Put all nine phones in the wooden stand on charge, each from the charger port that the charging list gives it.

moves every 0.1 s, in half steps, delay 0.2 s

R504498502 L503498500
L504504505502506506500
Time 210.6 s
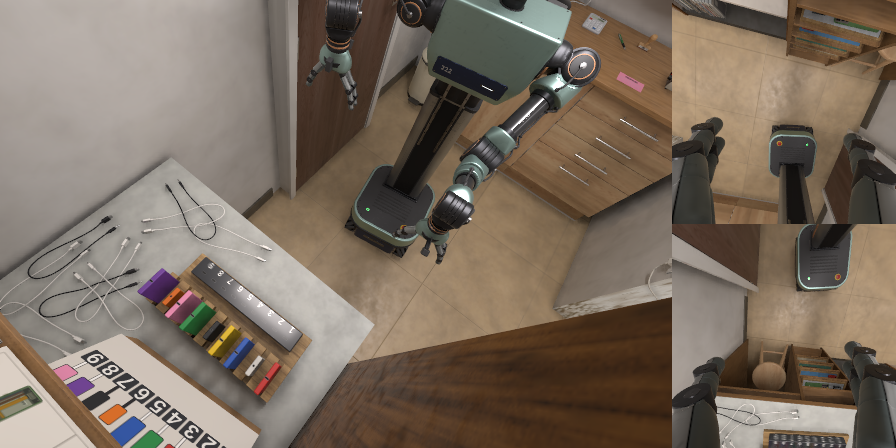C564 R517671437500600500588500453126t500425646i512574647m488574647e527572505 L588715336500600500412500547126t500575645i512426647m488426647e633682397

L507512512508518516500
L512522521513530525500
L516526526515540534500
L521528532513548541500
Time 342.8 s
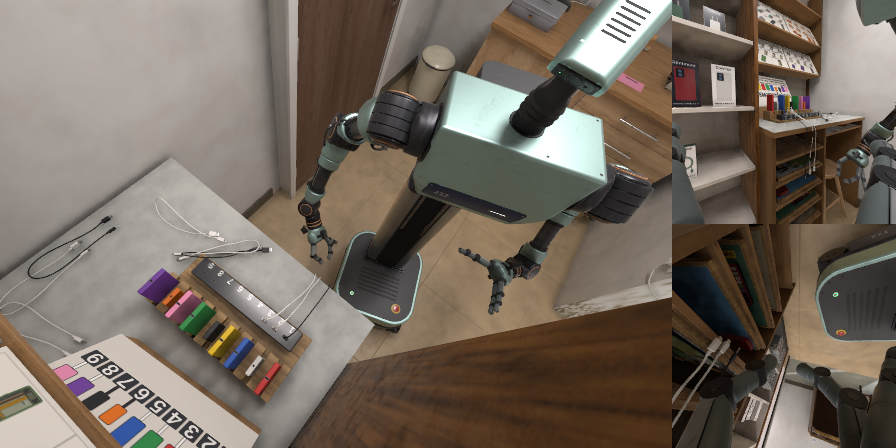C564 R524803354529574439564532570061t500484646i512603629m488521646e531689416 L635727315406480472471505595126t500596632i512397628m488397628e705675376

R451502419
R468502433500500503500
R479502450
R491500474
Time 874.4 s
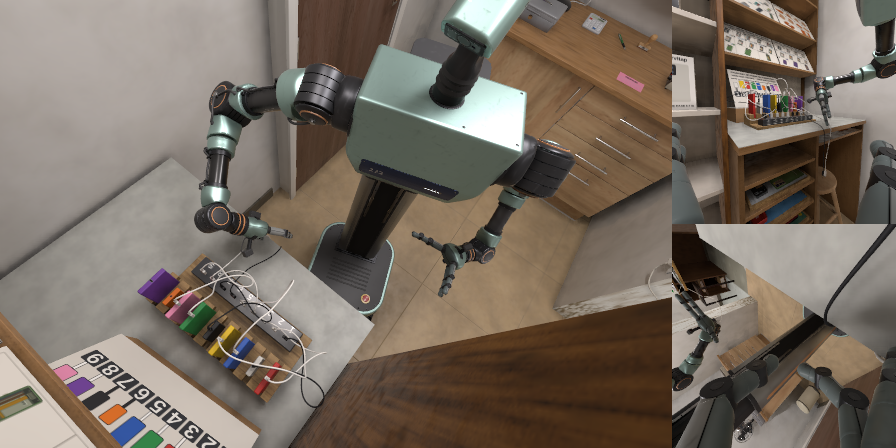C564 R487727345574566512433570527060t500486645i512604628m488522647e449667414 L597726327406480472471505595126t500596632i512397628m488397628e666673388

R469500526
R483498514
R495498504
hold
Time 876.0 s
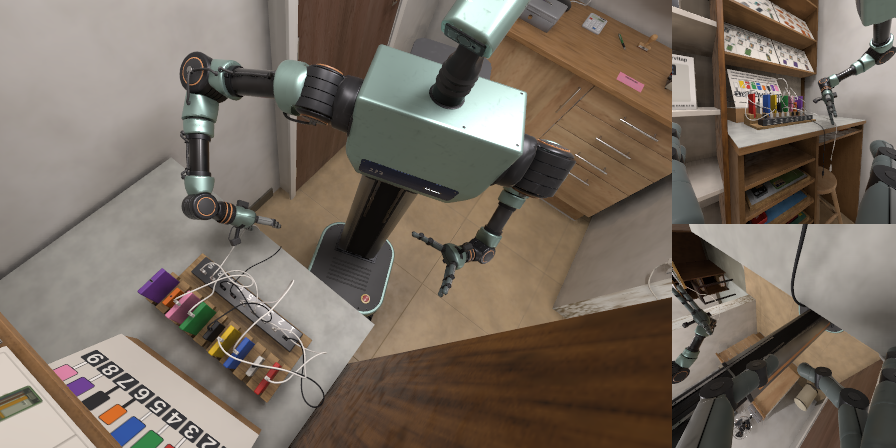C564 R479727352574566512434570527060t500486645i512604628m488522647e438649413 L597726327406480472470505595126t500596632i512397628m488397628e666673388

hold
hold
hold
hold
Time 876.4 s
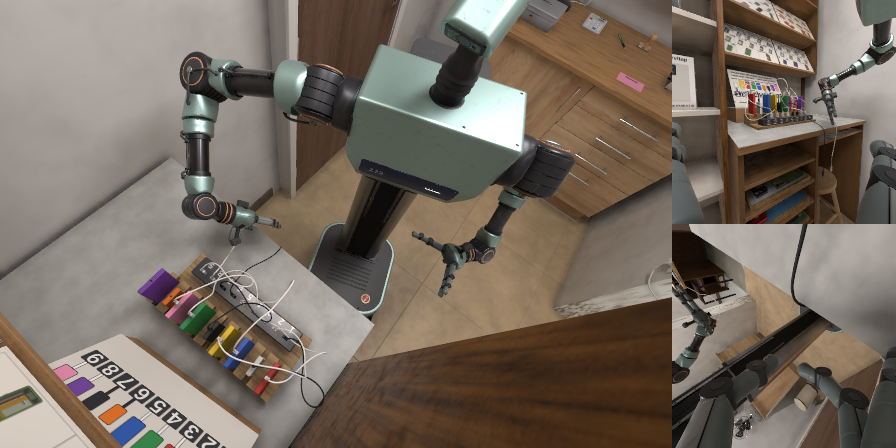C564 R479727352574566512434570527060t500486645i512604628m488522647e438649413 L597726327406480472470505595126t500596632i512397628m488397628e666673388

hold
hold
hold
hold
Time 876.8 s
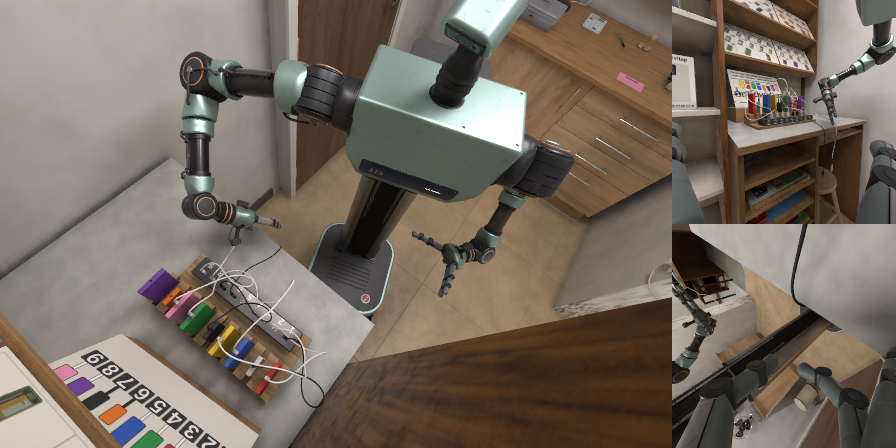C564 R479727352574566512434570527060t500486645i512604628m488522647e438649413 L597726327406480472470505595126t500596632i512397628m488397628e666673388

hold
hold
hold
hold
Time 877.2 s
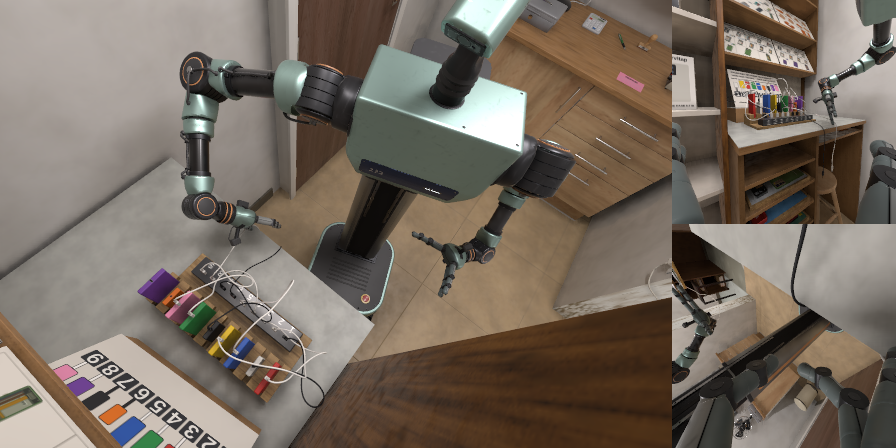C564 R479727352574566512434570527060t500486645i512604628m488522647e438649413 L597726327406480472470505595126t500596632i512397628m488397628e666673388

hold
hold
hold
hold
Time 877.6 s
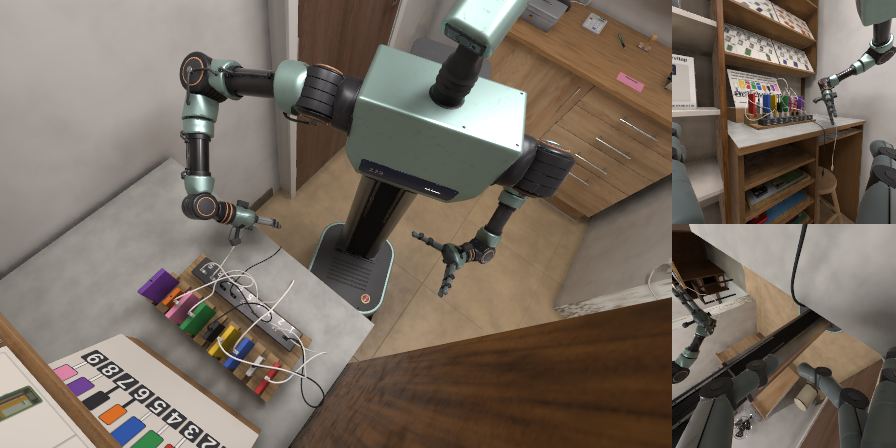C564 R479727352574566512434570527060t500486645i512604628m488522647e438649413 L597726327406480472470505595126t500596632i512397628m488397628e666673388

hold
R515482490500498500500
R530462486500492500500
R535440502503474503500
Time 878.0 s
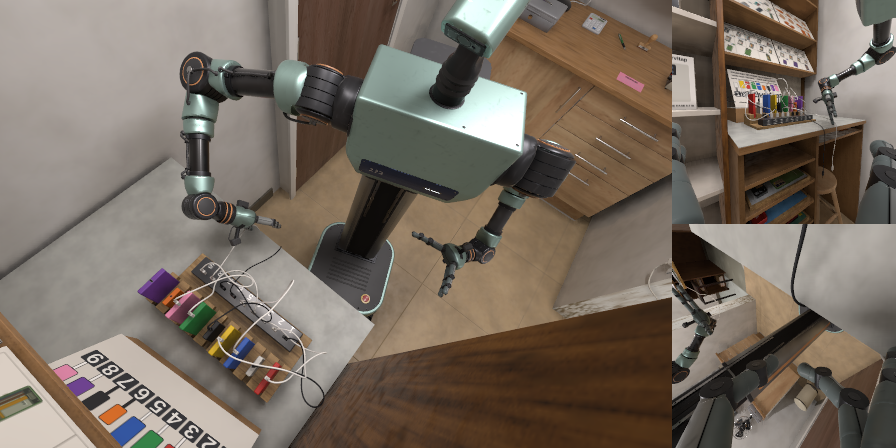C564 R479727352574566512434570527060t500486645i512604628m488522647e438649413 L597726327406480472470505595126t500596632i512397628m488397628e666673388

R533424527507456505500
R518424550508444506500
R501434567508436509500
R489444571505434509500
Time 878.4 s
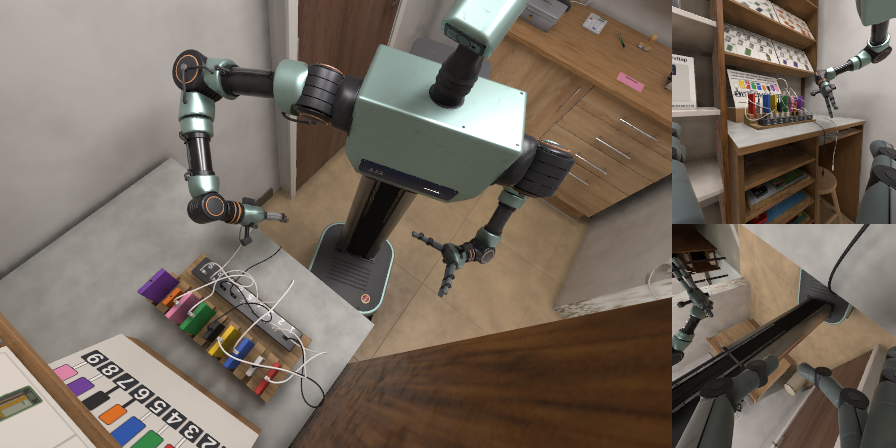C564 R486715353569567527428568515060t500486645i512604628m488522647e435645410 L597726327406480472470505595126t500596632i512397628m488397628e666673388

R483456567502434506500e495490491
R484472555496434498500e508526509
R488492541487438490500e508522509
R499514530478440479500e510524515
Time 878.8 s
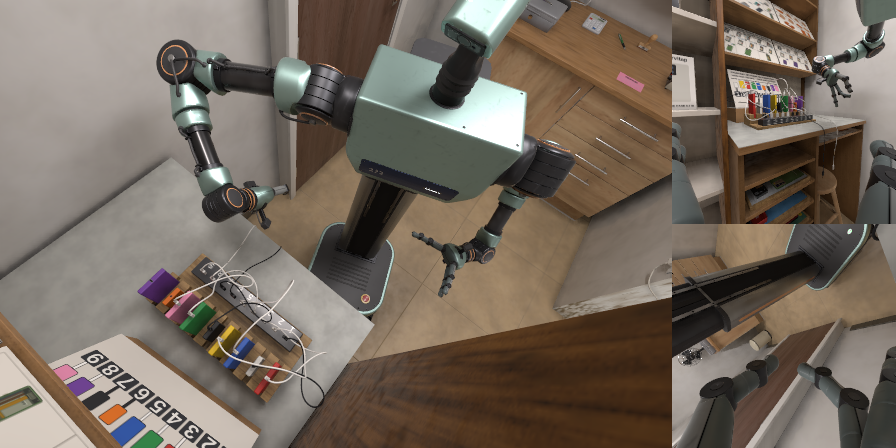C564 R483703368543570558425563480060t500486645i512604628m488522647e432638405 L597726327406480472470505595126t500596632i512397628m488397628e666673388

R514532514473448471500e516536523
R528548500468458464500e524544529
R538560489461462459500e532552538
R543566483455466459500e539552543
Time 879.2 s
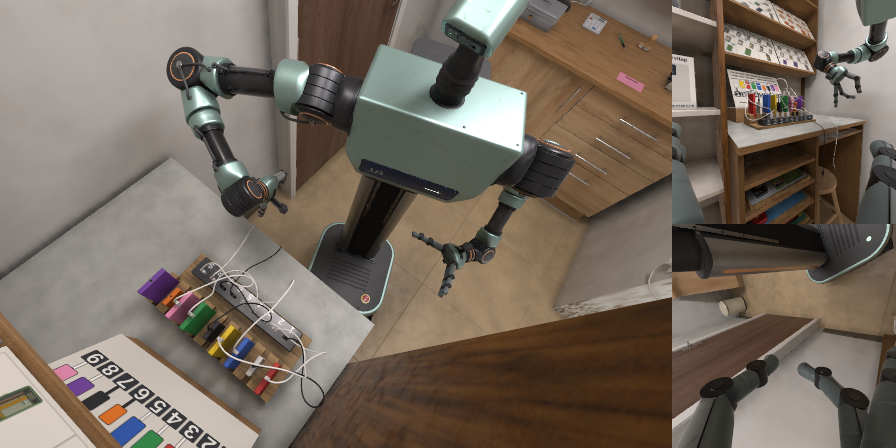C564 R483706375526575561450565442060t500486645i512604628m488522647e435644409 L597726327406480472470505595126t500596632i512397628m488397628e666673388

R545568479455470462500e546550545
R546570474451472466500e551550549
R547572472446472469500
R542574473443472475500
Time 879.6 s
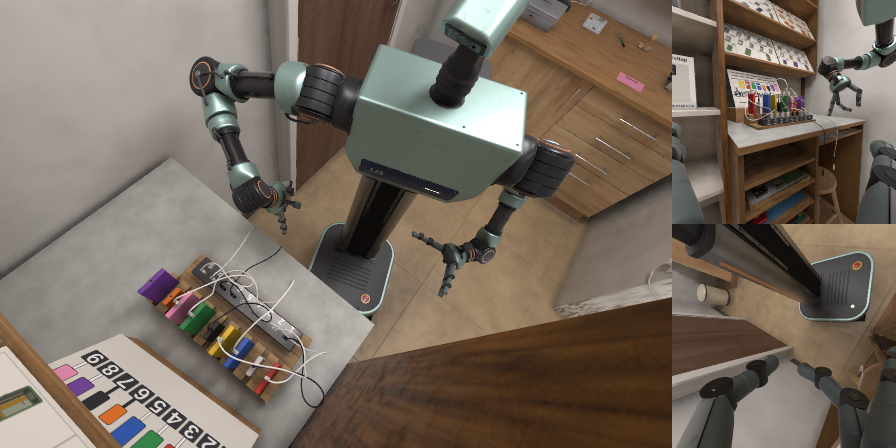C564 R492720371536582544487551415060t500486645i512604628m488522647e443655418 L597726327406480472471505595126t500596632i512397628m488397628e666673388

R538576474441472482500
R531576477440470490500
R524574482439470499500
R518574490441468507500
